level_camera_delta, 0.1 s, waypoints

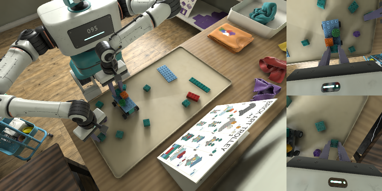R -237 729 248, 0 100 0, -61 0 -79, 30. L -159 656 451, -1 100 0, -78 -1 -62, 30. Base. Camera 761, -4 84 54, 100 5 0

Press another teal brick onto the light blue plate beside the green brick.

R500501500500499500470 L500513500500501500470 B500500500
